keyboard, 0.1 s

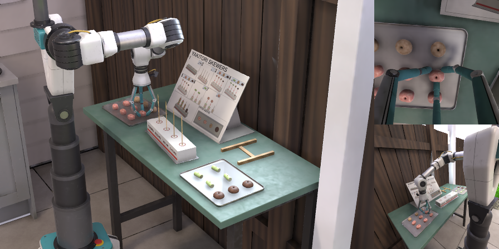R -213 1138 2392, 0 100 0, 18 0 -98, 26, tips 0 -19 199, 16 9 199, -18 10 199. Base. Camera 1156, -1 45 89, 100 1 0

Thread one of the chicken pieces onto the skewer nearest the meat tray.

> r7 s1 x14
